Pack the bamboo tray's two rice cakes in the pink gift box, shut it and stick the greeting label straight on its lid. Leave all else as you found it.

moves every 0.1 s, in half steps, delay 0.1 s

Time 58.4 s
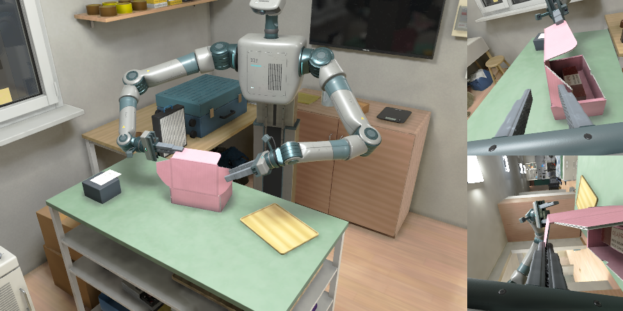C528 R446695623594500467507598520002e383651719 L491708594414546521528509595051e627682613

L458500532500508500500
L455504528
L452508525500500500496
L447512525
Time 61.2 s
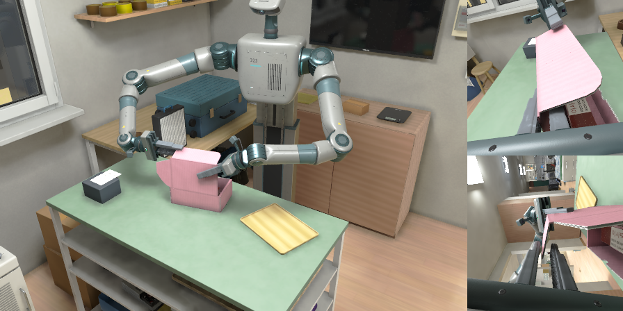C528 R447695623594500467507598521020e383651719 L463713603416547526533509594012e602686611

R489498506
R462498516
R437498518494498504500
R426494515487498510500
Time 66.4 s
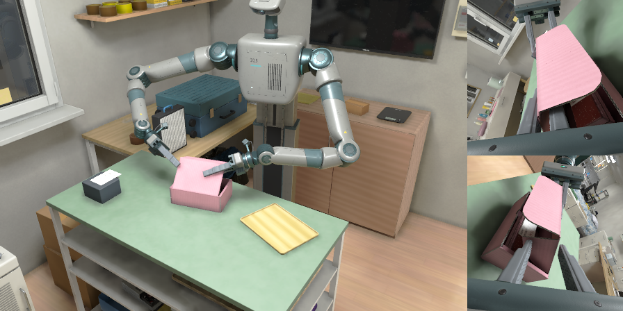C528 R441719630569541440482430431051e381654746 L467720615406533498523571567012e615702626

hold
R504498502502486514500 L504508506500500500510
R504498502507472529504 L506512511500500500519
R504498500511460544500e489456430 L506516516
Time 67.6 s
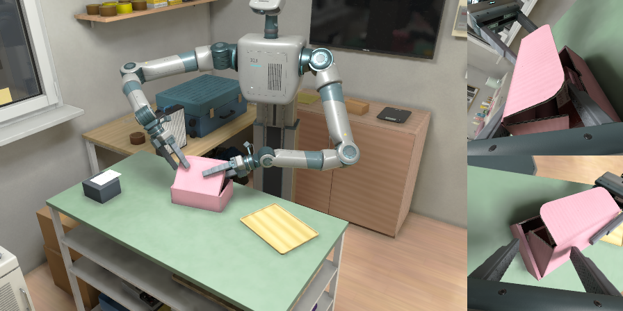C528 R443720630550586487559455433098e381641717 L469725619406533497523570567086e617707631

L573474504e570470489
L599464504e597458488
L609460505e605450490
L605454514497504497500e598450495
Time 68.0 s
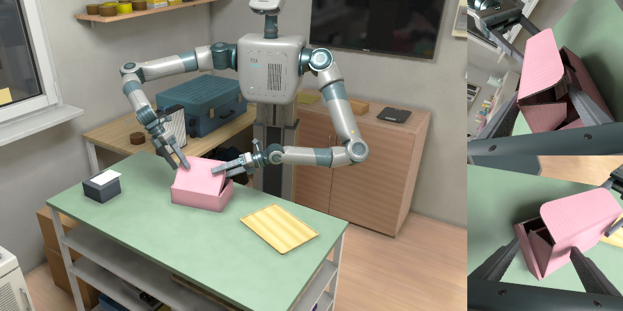C528 R443720630549586487559456433098e381641717 L483720620406533497523570567086e631702631

R504498502 L595446527495506491460e586448494
L579434550488510482460e557450484
L557426569485512474460e522456470
L513436574485512474460e470480463
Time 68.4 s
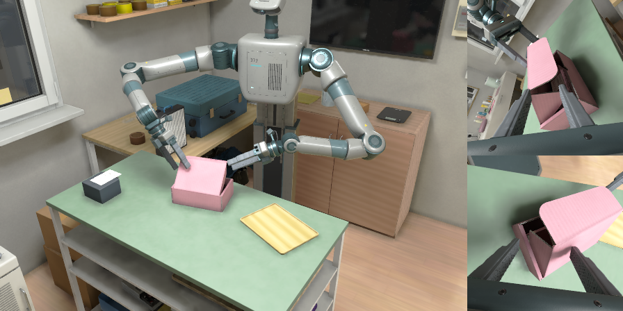C528 R443720630549586487559456433098e381641717 L497711626409541499532571562045e642694629

L470454568489508480460e422504463
L422478557494506489484e381532472
L392494551e358546485
L376504544e350550497
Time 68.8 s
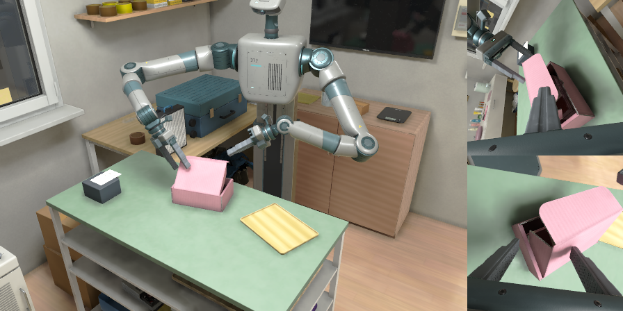C528 R443720630549586487559456433098e381641717 L487705636413549501541571558000e626697625

L369510539e350544508
L369520534e357538516
L378530529e372532522
R503502503497498501500 L413548514e419526525
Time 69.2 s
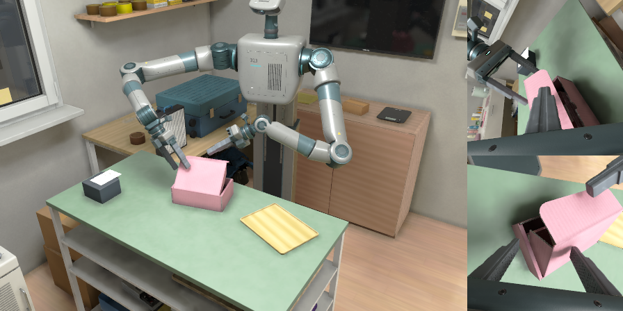C528 R443720630549586487559456433098e381641717 L465709642413549501541571557000e602704626

R504504506494498504500 L452560501e466522522
R506506507489500504500 L484560491e499516517
R507506505489500504500 L497550488e508512512
R505506504489500504500 L500540489e508506508
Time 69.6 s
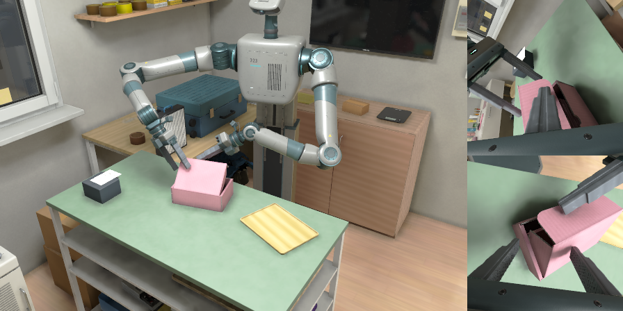C528 R443721631548586483560454435098e381642719 L459718641413549501541571557000e598708630

R504506506 L498532490e505504504
R504506506 L498526490e503502503
R504504506497500501500 L500520491e501502503
R503502503 L501514494
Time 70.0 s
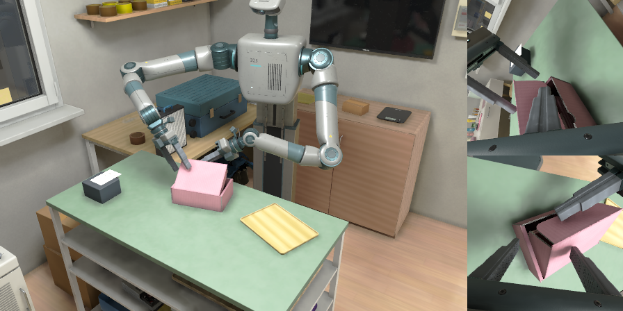C528 R443722632547586481561453436098e381642721 L458723640413549501541571557000e599708631

hold
hold
hold
R505502502502496501500 L506504501498496499500
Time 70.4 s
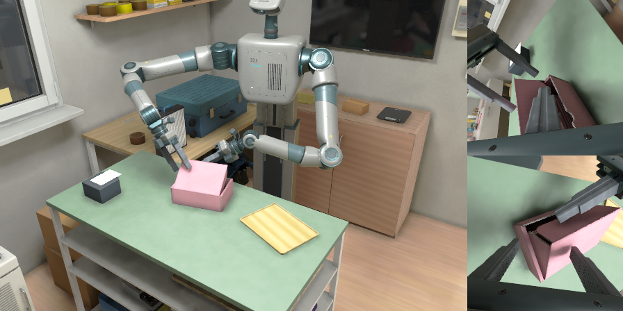C528 R443723632547586480561452437098e381642721 L458724639413549501541571557000e599709631

R508506506502494501500 L508508501496492498500
R510512511 L509510504
R510514513 L507510503
R509518515500498500500 L505510504
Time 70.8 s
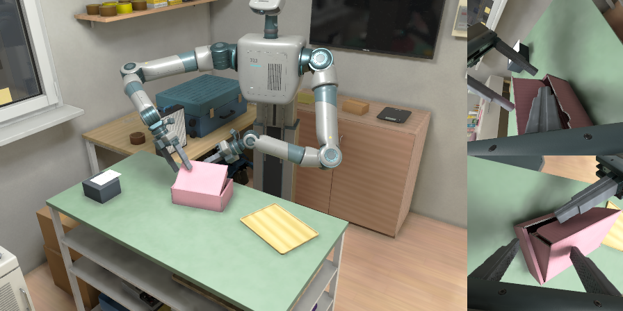C528 R444724633547586482562453438098e381643721 L459726640413550497539572558000e600711634

R506520516 L503508503
R506520516
R507520514 L502500501
R507520514
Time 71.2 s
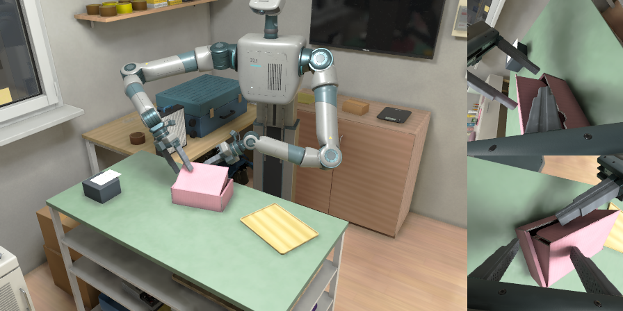C528 R445727634548586481562452438098e381644722 L459728640413550497540571558000e600712635

R507522514 L504496502
R507526514 L519490511
R507530514 L539482521502498501500
R505532513 L560478518505496498500
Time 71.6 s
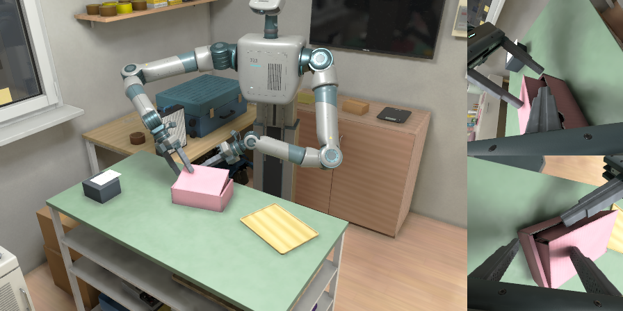C528 R445731636548586482562452438098e381645722 L461727642413550497539571558000e602712636

R506530511 L575478509511492496500e560494498
R505528509 L583478491517490497500
R504528506 L590478474524486495500
R504526506 L595476463528486495500
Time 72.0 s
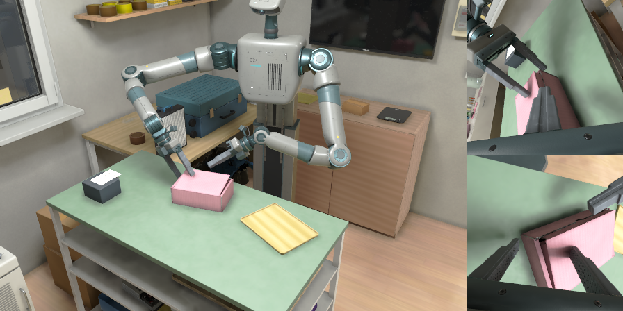C528 R446736637548586482563452438098e381647722 L474723641415552497537565566000e613711635

R503522503 L597476460529484493500
R503516503 L597474460529484493500
R501510503 L596474461529484493500
L597476460529484493500
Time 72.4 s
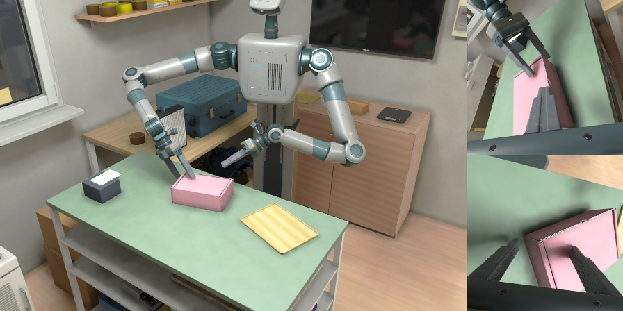C528 R446739638548586482562452438098e382649722 L490719634417556498533551580000e628705633

L591478462527486494500
L566484474519490495500
L536490488
hold
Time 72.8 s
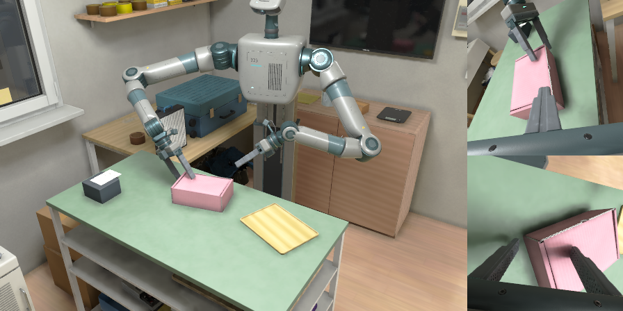C528 R446739637548586481562452439098e382649722 L502716629419558500529540587000e639699632

hold
L500498500
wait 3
L500500500
hold
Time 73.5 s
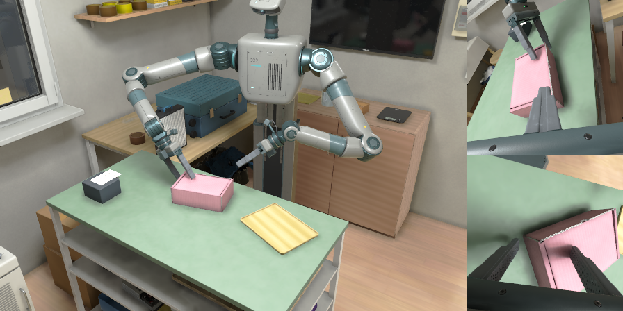C528 R446739637548586481563451439098e382649722 L502716629419558500528539587000e639698632

hold
hold
R497474503507516499500 L496498494503498499500e492494488
R489444504509532495500 L490498487505496498500
R481416503511544490500 L487496481508494497500
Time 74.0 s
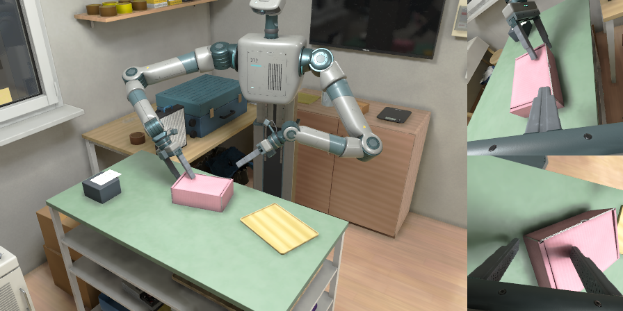C528 R445737638548586481559452435098e381647724 L502717628419559500528539588000e638698631

R478410506511550485460 L485496480510494498500
R467426510517558472460 L485496480511494496500
R455448513520566459460e493476571 L486498476511494496500
R443466516525574448471e496482575 L486498478511494496500
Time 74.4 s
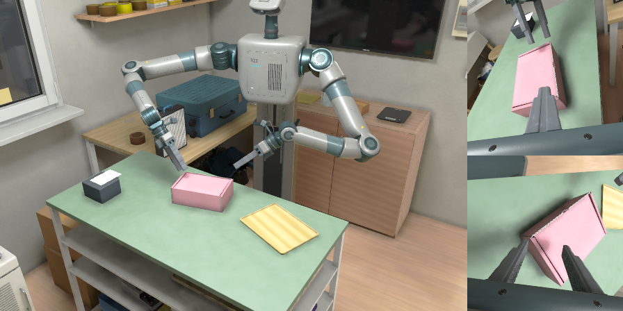C528 R441724639550582473532453417058e379642735 L499716624420560501526533591000e634697628

R435474517526578441500 L486498478510494498500
R430478519527582438500 L485498480510494498500
R428478519527582438500 L486496478510494498500
R427480518527582438500 L486496478510494498500
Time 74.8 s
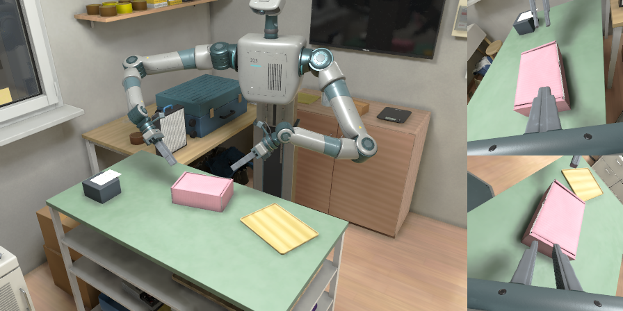C528 R430720641560569459477466409028e379640748 L496716620421562502523527594000e631697626

R425480517527582440500 L487498479510494498500
R423480516525582439500 L488500477511494496500
R420482517526582437500 L488498477511494496500
R419484519527582438500 L486496476510494498500
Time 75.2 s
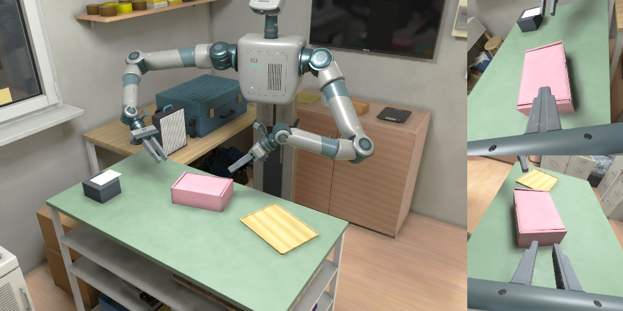C528 R417717644558555440430497429028e380637760 L494716617422563503521520596000e627696624

R419486519528580436500 L486496478510494498500
R419490521527578433500 L486498478510494498500
R420496522524574430500 L486498478509494495500
R420502522522568426500 L486498478509494495500
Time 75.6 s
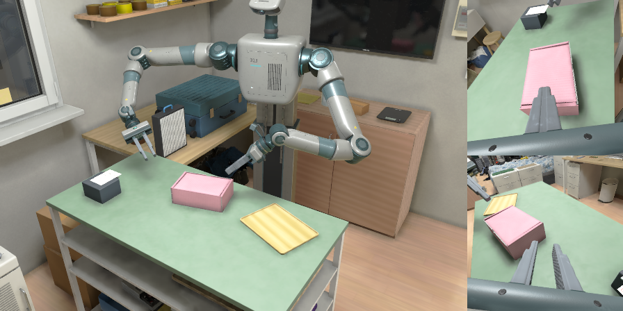C528 R403715647546546424412537470028e382633767 L491716613423564504518514597000e623696622

R420510522517562422500 L486496478510494498500
R420518522513558416500 L486498478510494498500
R420524522509554410500 L486498478510494498500
R420528522505550408500 L486496478510494498500
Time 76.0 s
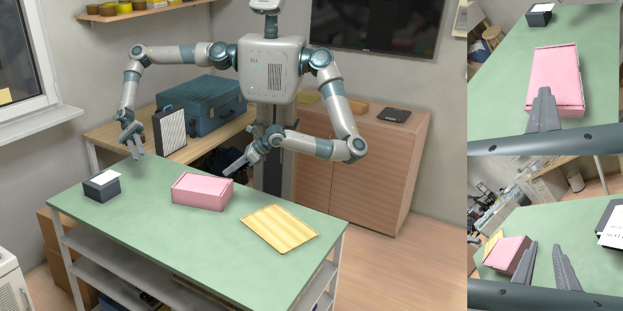C528 R389718651535536414435576505028e382634768 L488716609425565506515508599000e619695620

R420532524502548407500 L486496478511494496500
R420534524500548406500 L487496479511494496500
R423532525500546410500e498544469 L487498479508494497500
R446522518500532436500 L490498487505496498500
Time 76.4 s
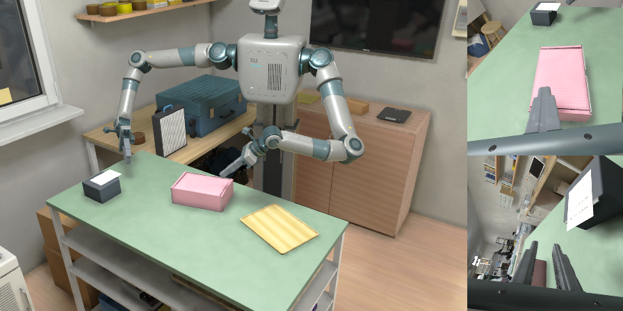C528 R375723655526521406488598518028e382642763 L485716605426567507511502599000e615694618

R472508509499518467500 L496498494
hold
hold
hold
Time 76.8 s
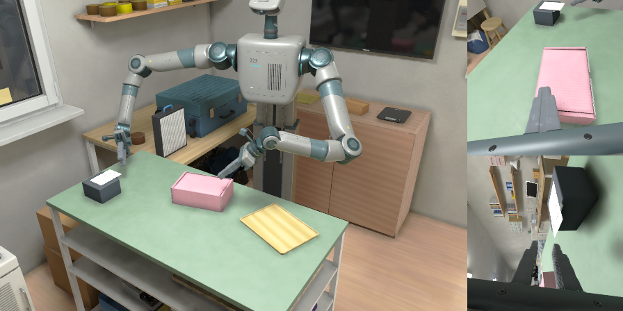C528 R370726656519516403511598518028e381643762 L484716604426567507510500599000e614693618

hold
hold
R495522487500498500500
R485540474499498497500
R479544464
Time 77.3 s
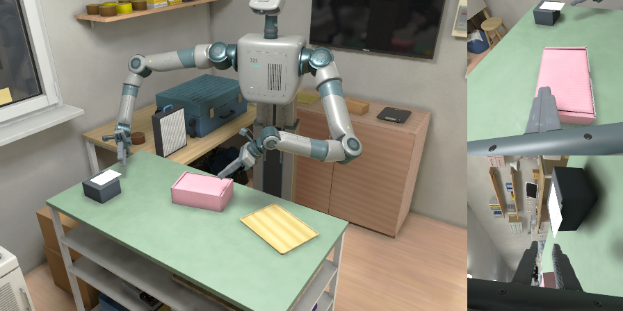C528 R369728656519516403511598518028e381647759 L484716604426567507510500600000e614693618

R475528463
R477510464
R480498467
R487494479
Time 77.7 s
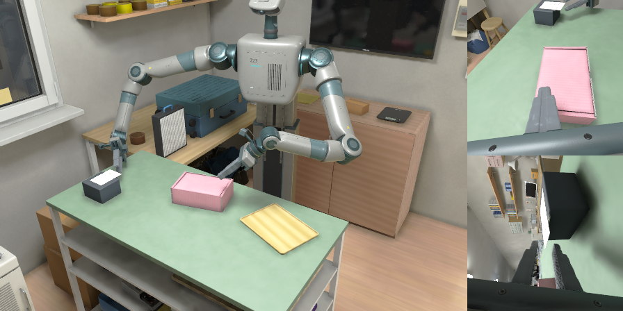C528 R365733649520515403512598518028e382653752 L484716603426567507510500600000e614693618

hold
hold
hold
R503496499500500500471
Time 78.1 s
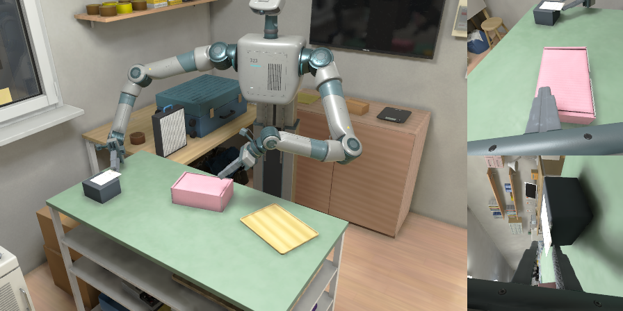C528 R363732647520515403512598518028e382653752 L484716604426567507510500600000e614693618

hold
hold
hold
hold
